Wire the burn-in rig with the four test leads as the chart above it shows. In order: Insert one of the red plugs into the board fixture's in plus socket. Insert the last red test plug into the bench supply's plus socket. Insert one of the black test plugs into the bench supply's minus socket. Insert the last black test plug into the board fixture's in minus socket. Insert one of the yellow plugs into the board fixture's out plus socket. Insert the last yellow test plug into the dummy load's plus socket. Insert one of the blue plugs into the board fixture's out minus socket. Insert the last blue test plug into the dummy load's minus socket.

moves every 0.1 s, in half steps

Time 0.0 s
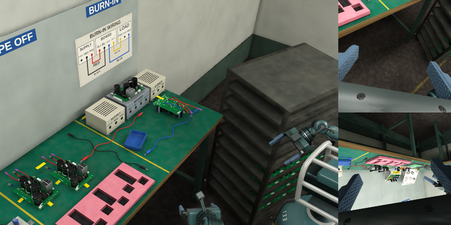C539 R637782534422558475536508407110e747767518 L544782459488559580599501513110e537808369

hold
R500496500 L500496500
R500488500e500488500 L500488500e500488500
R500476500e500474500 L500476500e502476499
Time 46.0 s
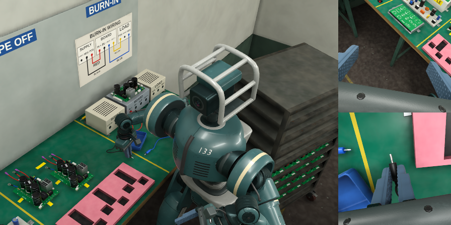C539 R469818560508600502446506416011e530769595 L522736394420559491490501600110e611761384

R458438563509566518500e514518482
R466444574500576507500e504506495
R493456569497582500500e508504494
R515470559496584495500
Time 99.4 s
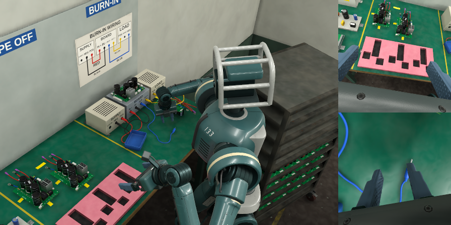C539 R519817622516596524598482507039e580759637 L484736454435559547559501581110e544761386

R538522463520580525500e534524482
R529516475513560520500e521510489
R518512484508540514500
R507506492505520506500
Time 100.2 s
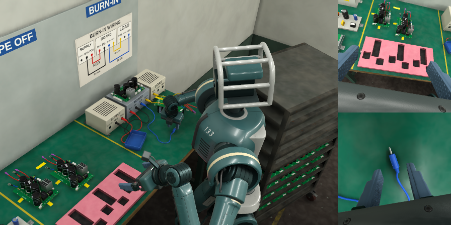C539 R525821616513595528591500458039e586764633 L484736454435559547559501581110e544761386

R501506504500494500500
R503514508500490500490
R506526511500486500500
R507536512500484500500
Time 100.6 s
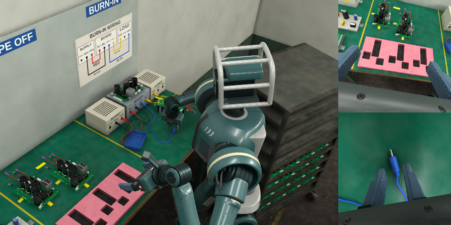C539 R526824617511595528593500464027e588763633 L484736454435559547559501581110e544761386

R505536509
R502528503500496500500
R500516500
R500504500500500500473
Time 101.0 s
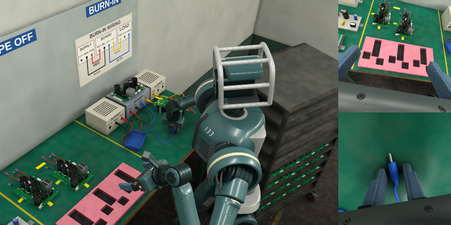C539 R526830618510595529595500469027e589763633 L484736454435559547559501581110e544761386

hold
hold
hold
hold
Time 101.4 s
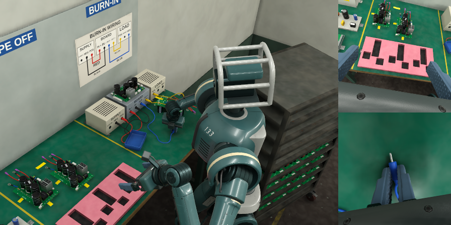C539 R526830618510595529595500468010e589763633 L484736454435559547559501581110e544761386

hold
R498498501501500502500
R491484505504498505500e499490506
R479466511506496511500e499484508
R461438525509490515500
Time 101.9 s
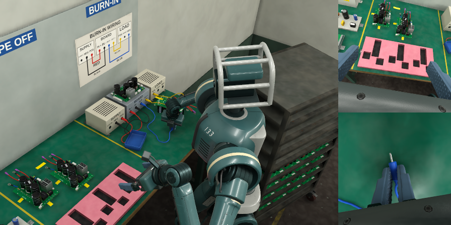C539 R523825620504595532595506470010e589761633 L484736454435559547559501581110e544761386

R448416540511482517500
R442406560506472511500
R442410572499462506500e506492501
R441410581497456502500e499502498
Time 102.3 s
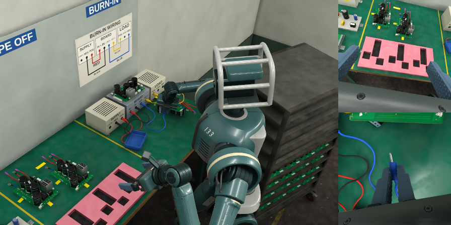C539 R511805633489594533599514493010e590758635 L484736454435559547559501581110e544761386

R444412584496456501500
R444414584497454500500
R444416584498454501500
R446416590501452502500
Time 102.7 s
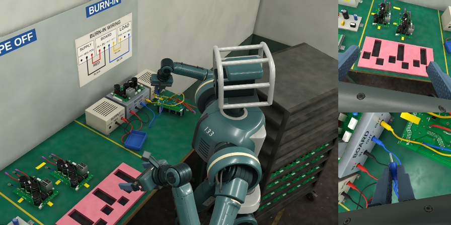C539 R500787652479594525596515526010e585755637 L484736454435559547559501581110e544761386

R456426597504450502500
R479454610507450500500
R504484620510448497500e495484506
R535524614514454492500e514494499
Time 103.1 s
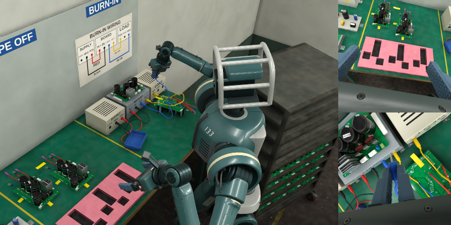C539 R497779675471594520580512559010e580751640 L484736454435559547559501581110e544761386

R555554604516462488500
R566570593516468488500e522528486
R566576583513472487500e516532485
R559580570510476490500
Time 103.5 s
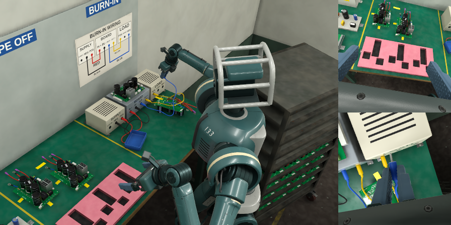C539 R510793694474594523565500576010e583755638 L484736454435559547559501581110e544761386

R548578559505480491500
R539576543501486492500
R529572531498490491500
R519570518495494494500
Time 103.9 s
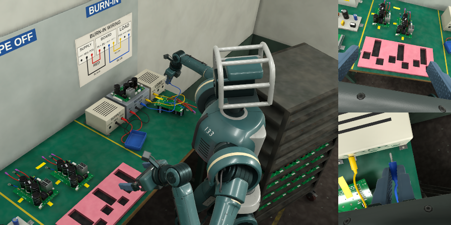C539 R517809703477595520557496582010e582757637 L484736454435559547559501581110e544761386

R511564511492496496500
R506554505492498499500
R504540502493500498500
R503522500
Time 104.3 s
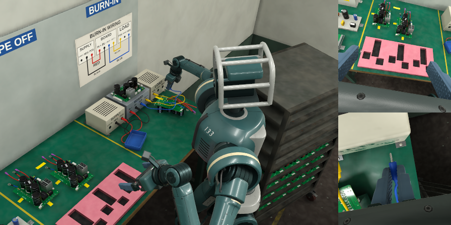C539 R518820704479597514556500583010e578758638 L484736454435559547559501581110e544761386

R500506500
hold
hold
R495506504502500506500
R489510509506502511500
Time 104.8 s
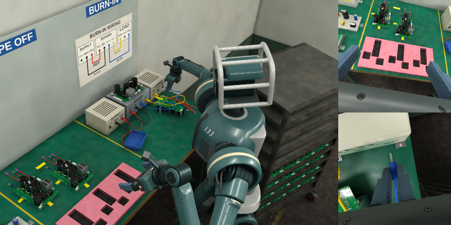C539 R518820704477596515556500583010e577759638 L484736454435559547559501581110e544761386

R484508512506502508500
R483504513
R479500516
R475500517
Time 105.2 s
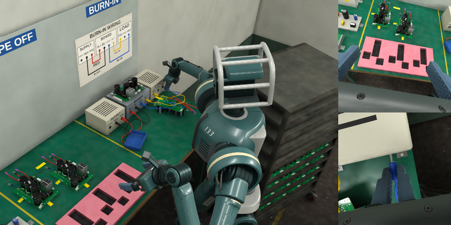C539 R515822706474595517557500582010e574759638 L484736454435559547559501581110e544761386

R472500519
R472498519
R475498520
hold
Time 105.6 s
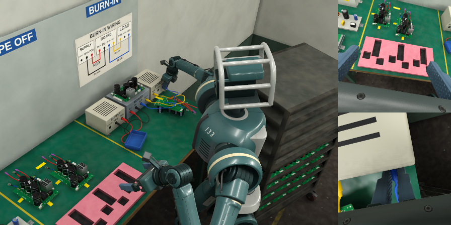C539 R512822708477596515556500583011e568757639 L484736453435559547559501581110e544761386

R492498506
R502498499e535504496
R503498498e530500497
hold
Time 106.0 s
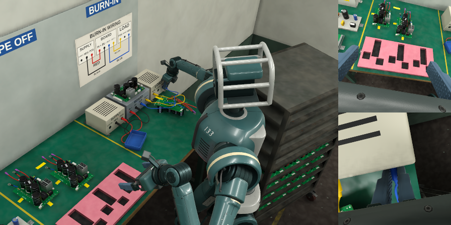C539 R513822708475595517556500583010e571757639 L484736454435559547559501581110e544761386

hold
R500498497500500503500
hold
hold
R502498499
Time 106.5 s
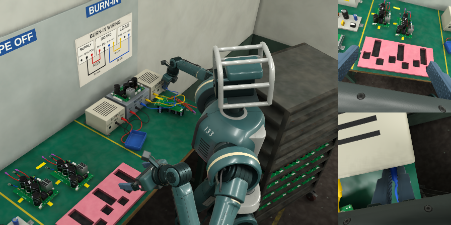C539 R512822708474595517556500583010e572757639 L484736454435559547559501581110e544761386

R500498500501500502518
hold
hold
R500500500
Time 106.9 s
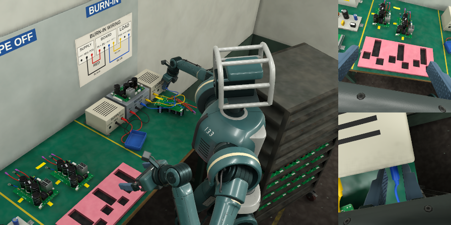C539 R513821708474595518556500583025e572757639 L484736454435559547559501581110e544761386

R500498500
R503488498
R511474491
R521450481
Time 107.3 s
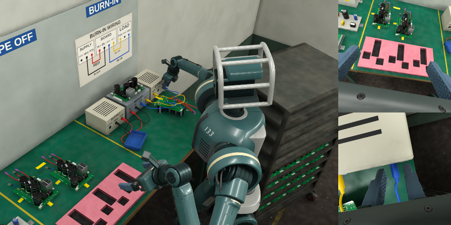C539 R513818707474595518556500583028e574757639 L484736454435559547559501581110e544761386

R531430471500500497504
R539422459505500494500
R547426449508500491506e567512476
R555434440510500487500e560532466
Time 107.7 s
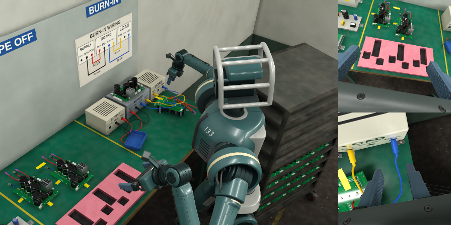C539 R522803699477595522556495582038e588757635 L484736454435559547559501581110e544761386

R556440434512502486505e556530464
R553446434513502485500e546530465
R549452439512500486500e536526468
R537464453508500491500e524518476
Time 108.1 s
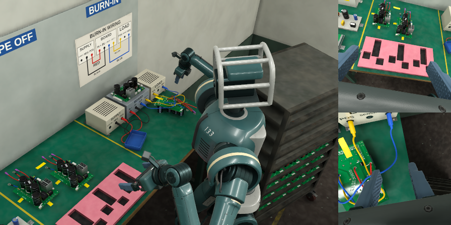C539 R533791686487594531556481581043e598764628 L484736454435559547559501581110e544761386

R522478470505500494500
R511492484
hold
hold
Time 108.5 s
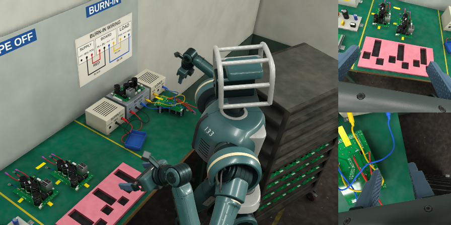C539 R536788682490594534555477580043e601765626 L484736454435559547559501581110e544761386

hold
hold
hold
hold
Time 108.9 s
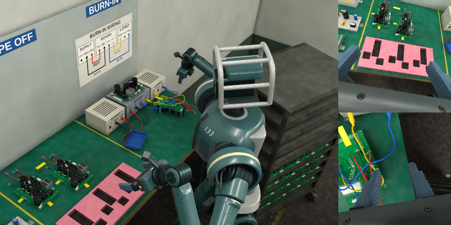C539 R536788682490594533555478580043e600764626 L484736454435559547559501581110e544761386

hold
hold
hold
hold
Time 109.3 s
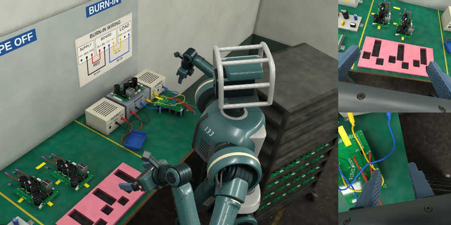C539 R536788682490594533555478580043e600765626 L484736454435559547559501581110e544761386

done
